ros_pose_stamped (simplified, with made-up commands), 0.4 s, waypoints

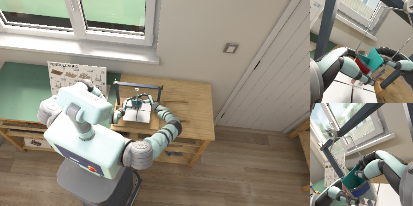R 501 -3 207, -30 93 -22, 92 34 20, 9, tips 12 29 105, 20 52 106, 5 49 105. L 481 16 159, 64 -73 -25, -75 -66 0, 72, tips 12 3 105, 19 -83 105, 5 -81 105. Base. Camera -264 -364 1486, 51 16 -84, 41 -91 7
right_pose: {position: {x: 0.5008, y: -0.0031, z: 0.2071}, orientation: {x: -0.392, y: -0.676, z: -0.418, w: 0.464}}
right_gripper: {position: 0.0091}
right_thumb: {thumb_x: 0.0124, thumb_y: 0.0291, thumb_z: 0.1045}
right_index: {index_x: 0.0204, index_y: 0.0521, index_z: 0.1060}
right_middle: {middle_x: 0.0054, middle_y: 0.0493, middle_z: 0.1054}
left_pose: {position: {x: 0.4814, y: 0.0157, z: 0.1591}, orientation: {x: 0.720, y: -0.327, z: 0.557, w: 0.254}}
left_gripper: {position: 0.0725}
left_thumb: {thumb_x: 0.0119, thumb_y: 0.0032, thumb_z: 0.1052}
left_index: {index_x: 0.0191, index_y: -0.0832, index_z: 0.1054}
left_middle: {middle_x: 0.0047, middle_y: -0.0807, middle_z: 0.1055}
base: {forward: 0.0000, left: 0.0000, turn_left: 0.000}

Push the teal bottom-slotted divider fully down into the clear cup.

right_pose: {position: {x: 0.4992, y: -0.0079, z: 0.2095}, orientation: {x: -0.403, y: -0.682, z: -0.388, w: 0.471}}
right_gripper: {position: 0.0424}
right_thumb: {thumb_x: 0.0124, thumb_y: 0.0101, thumb_z: 0.1046}
right_index: {index_x: 0.0203, index_y: 0.0680, index_z: 0.1053}
right_middle: {middle_x: 0.0054, middle_y: 0.0686, middle_z: 0.1054}
left_pose: {position: {x: 0.4809, y: 0.0170, z: 0.1596}, orientation: {x: 0.720, y: -0.328, z: 0.557, w: 0.254}}
left_gripper: {position: 0.0571}
left_thumb: {thumb_x: 0.0144, thumb_y: -0.0377, thumb_z: 0.1032}
left_index: {index_x: 0.0185, index_y: -0.0574, index_z: 0.1061}
left_middle: {middle_x: 0.0046, middle_y: -0.0585, middle_z: 0.1024}
base: {forward: 0.0000, left: -0.0001, turn_left: 0.000}
